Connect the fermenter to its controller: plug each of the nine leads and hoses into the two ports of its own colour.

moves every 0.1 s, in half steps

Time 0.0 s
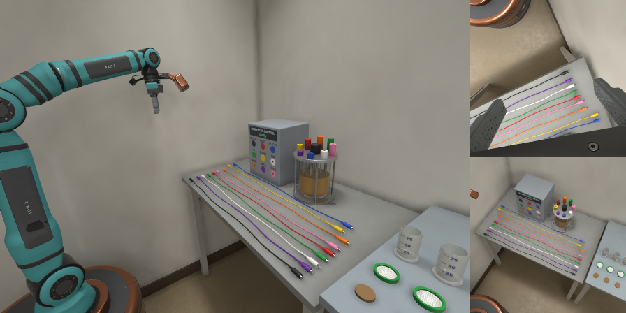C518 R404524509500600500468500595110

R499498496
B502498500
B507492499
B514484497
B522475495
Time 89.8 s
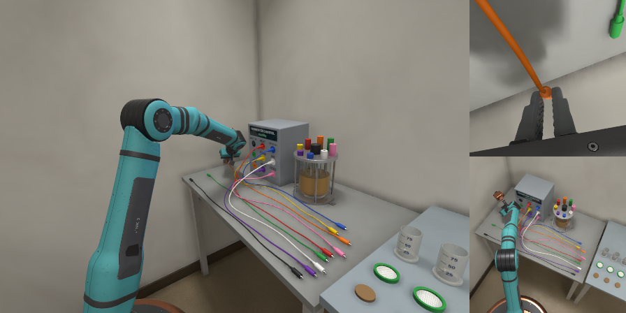C518 R477608557468572562407489465012

R519482472471534494500
R521484471472536491500
R521486471474538491500
R523486470478538490500
R521486471481540487500
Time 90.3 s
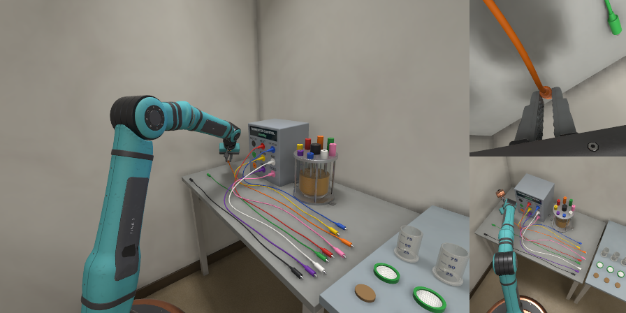C518 R481605551486584553401489492012

R523488470483540486500
R523488472487542485500
R523490472491542484500
R521490471494542481500
R523492470498542480500
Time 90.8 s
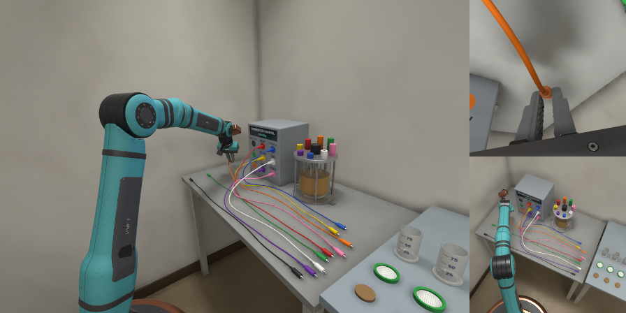C518 R487603545514589543404502527012

R524492470502542479500
R524494470506542479500
R523494472511540480500
R523496472513538480500
R525498472517538480500
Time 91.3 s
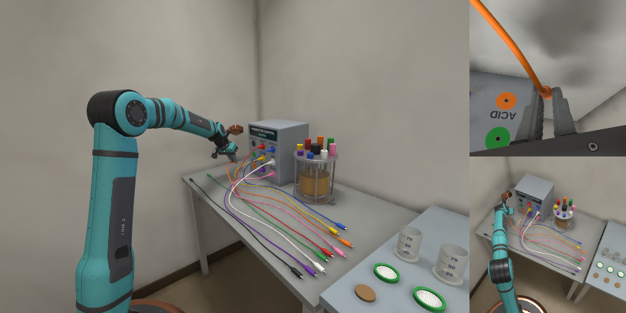C518 R493602539540583539418513556012

R523500470522536481500
R524502468526534482500
R523504470528530483500
R524508470531528485500
R526508474531524487500
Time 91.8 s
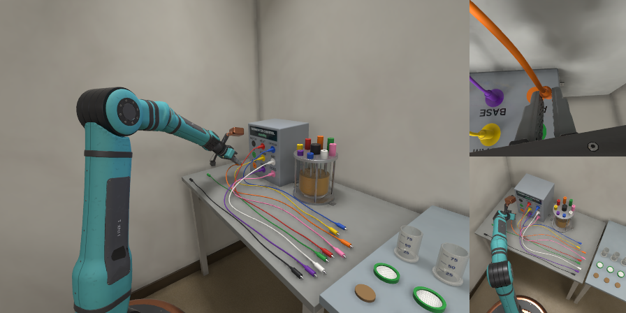C518 R498604532561568541437510577012

R530510481530520487500
R538514495522516491500
R547518511515510494500
R550520521508506498500
R544514522
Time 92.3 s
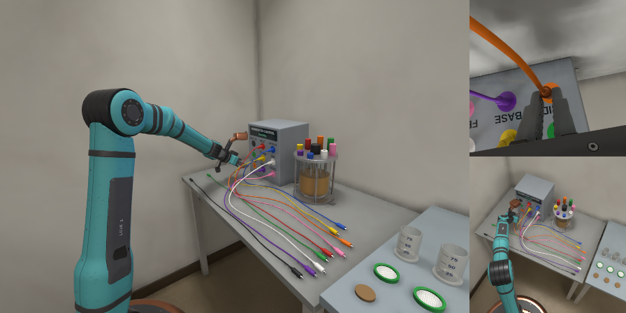C518 R507608532569557543447501585012

R527508515
hold
hold
R498496499
hold
hold
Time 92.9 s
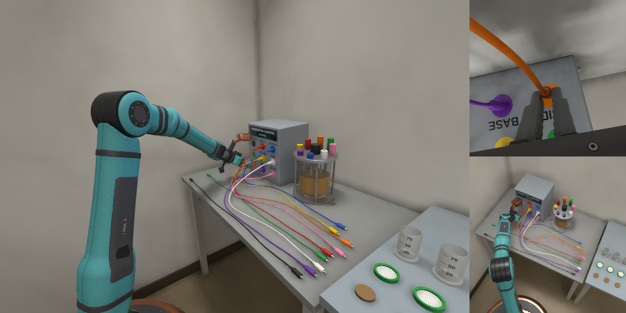C518 R511609534570557543447500585012

hold
R504496501502500499500
R509496503
R512498507
R512498507
R510496507
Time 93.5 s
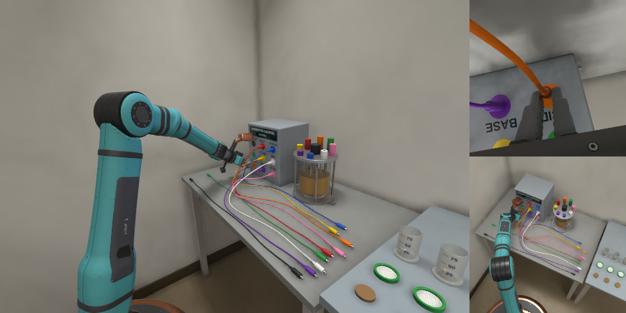C518 R513609535570557544447500585012

R512494507
R512494507499500496500
R513496509494500493500
R513496509488500489500
R515496510483500486500
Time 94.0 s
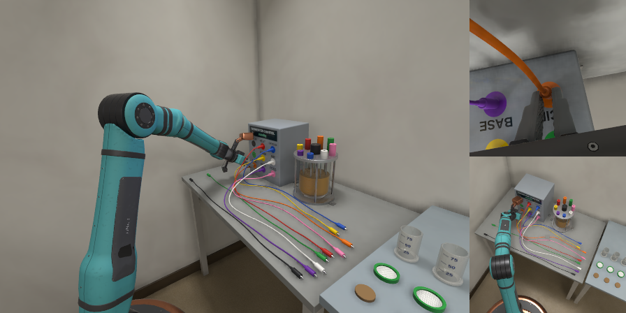C518 R515609537571557542447503585012

R515496510480498483500
R516496512480498481500
R515496510487498485500
hold
hold
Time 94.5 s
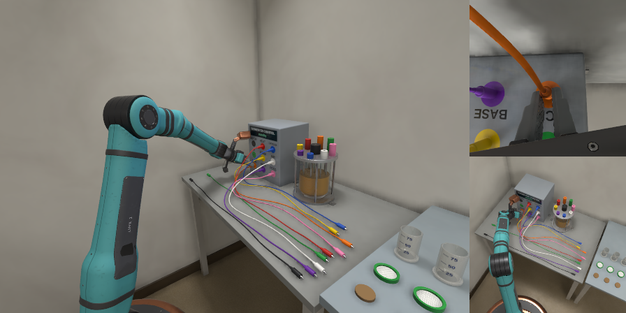C518 R516609538576555534448521583012

hold
hold
R515496508509500502500
R519496509519500507500
R519496509527500513500
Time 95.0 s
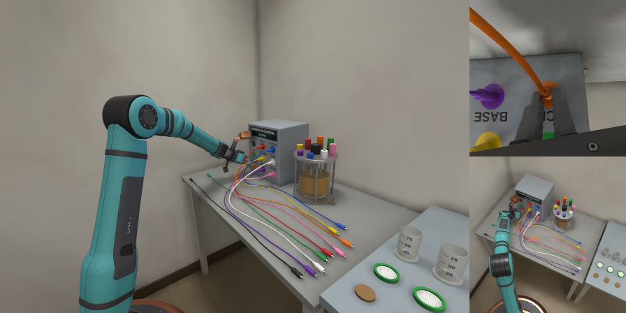C518 R516609538574556537447514584012

R519496509529498512500
R519496509523500508500
R517496508516500504500
R512496505
R505496503
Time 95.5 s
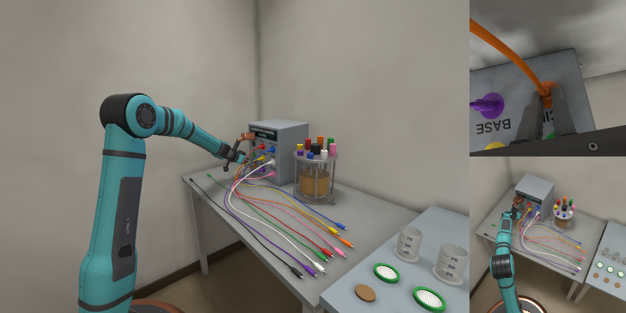C518 R517609538570557543447500585012

R499496498
R494496495502500499500
hold
R496496495
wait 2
R499496496
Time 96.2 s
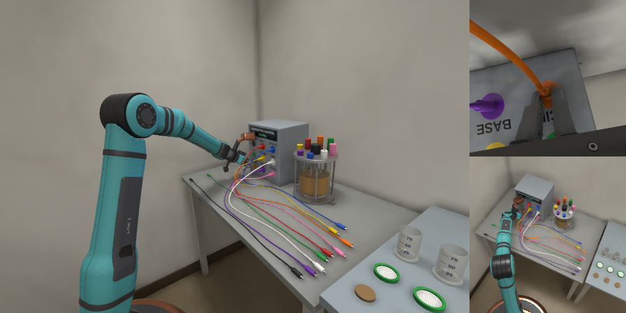C518 R517609538570556544447500585012

R501496498500500500510
R502496499
hold
hold
hold
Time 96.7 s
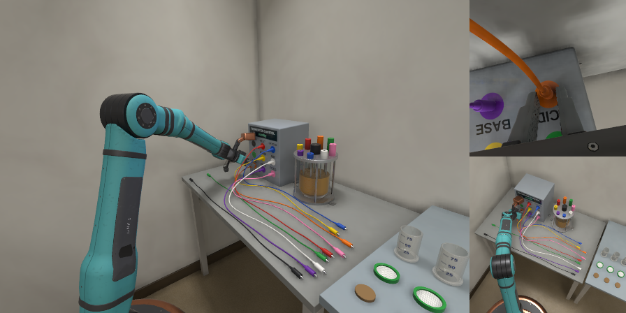C518 R517609538570556544447500585022

hold
R486482489
R472466481498500501500
R453452474494496502500
R442452473487490506500
R441466482478484509500
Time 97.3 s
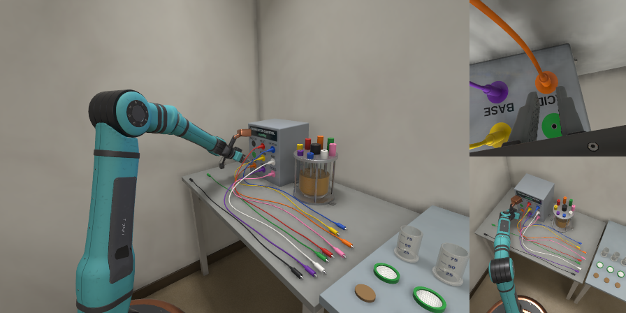C518 R510603535568559544445502583022

R445480491470478513500
R449492498469474513500
R451494502469470515500
R448496501472468517500
R448496501476466517500
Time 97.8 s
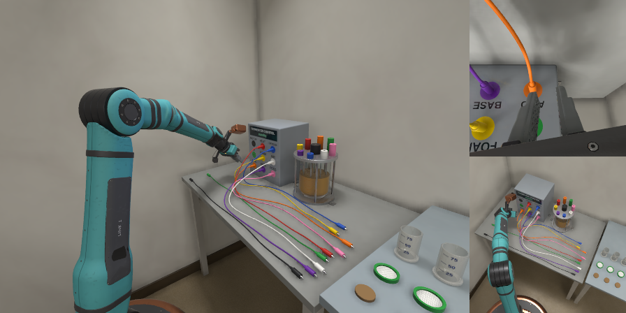C518 R498601534553575540429513569022

R450498500480464518500
R452498500483462520500
R452498501487460519500
R452500501489458520500
R452500501495458518500
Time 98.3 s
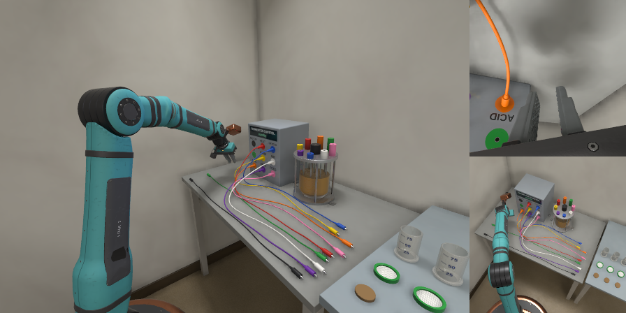C518 R488601535529586542410509543022

R454502501497458518500
R454502501501458518500
R454502501505458517500
R454502501509458516500
R454502501513458515500
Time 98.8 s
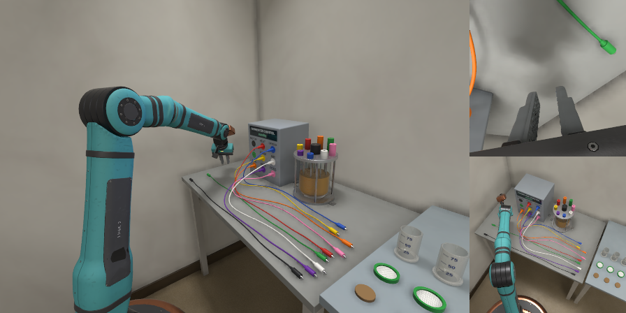C518 R477602536502588548401496512022

R454504501515458514500
R456504500519458513500
R457504502522460510500
R459504502526462509500
R457506502527464507500
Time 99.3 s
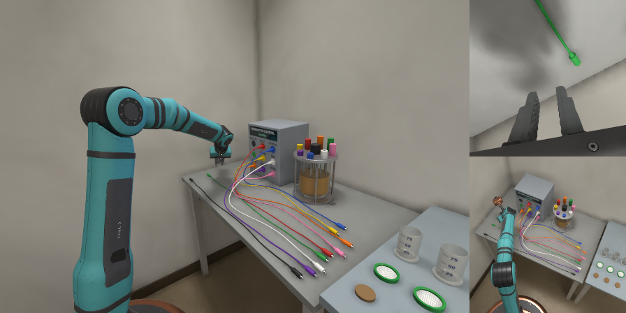C518 R468604537478579557403489479022

R459504502531466506500
R459506502532468503500
R461504501534470502500
R463506501532474501500
R467508501528478502500
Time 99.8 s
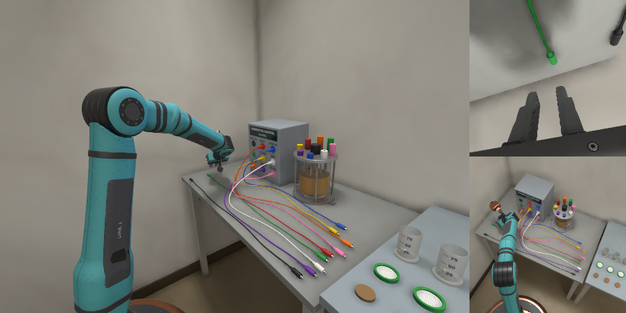C518 R459605538462563567411495454022

R474518504521484500500
R479526508513488500500
R486522508506494500500
R493510504
hold
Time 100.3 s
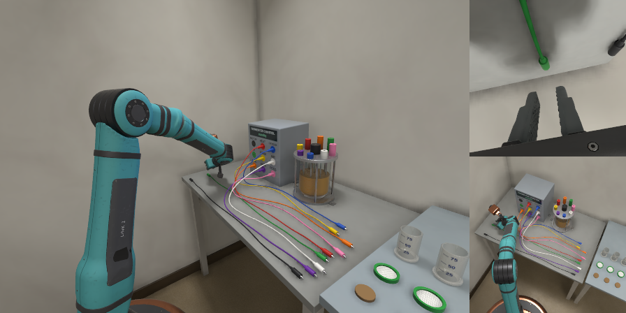C518 R455610539456556570416500446022

hold
hold
R492512509
R485526519
R479538527
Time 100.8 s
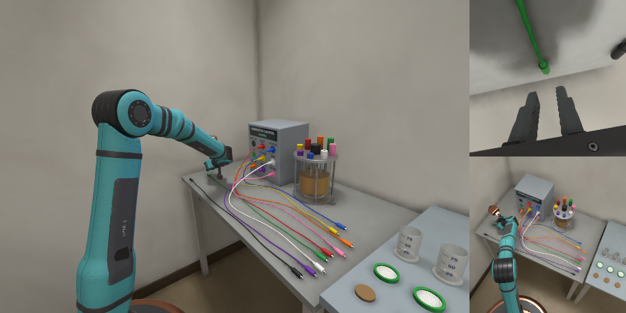C518 R453613542456556570416500446022

R479538527
R485534519500502500500
R491528511
R495522504
R497520503
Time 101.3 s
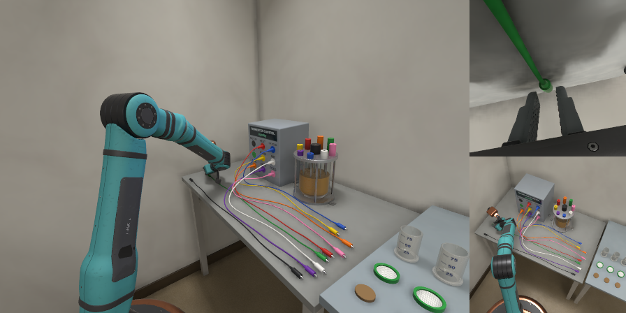C518 R451621545456556570415500447022

R496514501
hold
hold
hold
R499498498500500500478
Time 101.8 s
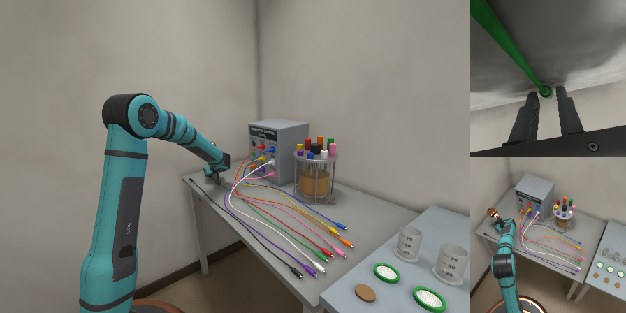C518 R451622546456556570415500447022

hold
hold
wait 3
R499476498
R499454498
R505428496498504499500
